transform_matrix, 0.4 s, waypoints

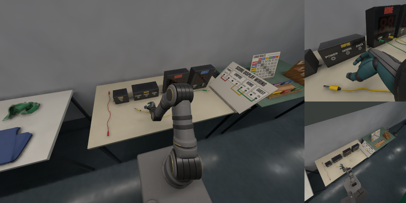R 556 52 77, 59 55 -59, 68 -73 0, 18, tips 13 18 105, 13 61 105, 6 37 62. Base. Head -14 49. Camera 15 140 758, 64 -16 -76, -24 -97 0
matrix: 0.433 0.682 0.590 0.556 0.405 -0.731 0.549 0.052 0.806 0.001 -0.592 0.077; gripper: 0.018; thumb: 0.013 0.018 0.105; index: 0.013 0.061 0.105; middle: 0.006 0.037 0.062
base: 0.000 0.000 0.000
head: -0.244 0.857

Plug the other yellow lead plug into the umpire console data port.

matrix: 0.358 0.783 0.508 0.544 0.449 -0.622 0.641 0.089 0.818 -0.002 -0.575 0.044
base: 0.000 0.000 0.001
head: -0.226 0.853
